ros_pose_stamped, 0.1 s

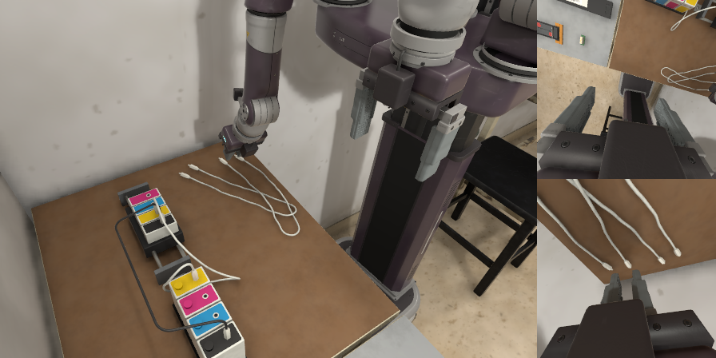R 325 -242 75, -2 -53 -85, 99 -13 6, 20. L 353 188 373, 0 0 -100, 1 -100 0, 94. Camera 709 386 662, -46 -57 -68, -79 61 1
right_pose: {position: {x: 0.3254, y: -0.2421, z: 0.0746}, orientation: {x: 0.727, y: 0.628, z: -0.190, w: 0.203}}
right_gripper: {position: 0.0199}
left_pose: {position: {x: 0.3532, y: 0.1881, z: 0.3728}, orientation: {x: 1.000, y: 0.005, z: 0.001, w: 0.001}}
left_gripper: {position: 0.0940}

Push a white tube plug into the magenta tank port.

right_pose: {position: {x: 0.3204, y: -0.2469, z: 0.0651}, orientation: {x: 0.646, y: 0.685, z: -0.222, w: 0.255}}
left_pose: {position: {x: 0.3533, y: 0.1884, z: 0.3727}, orientation: {x: 1.000, y: 0.005, z: 0.001, w: 0.001}}
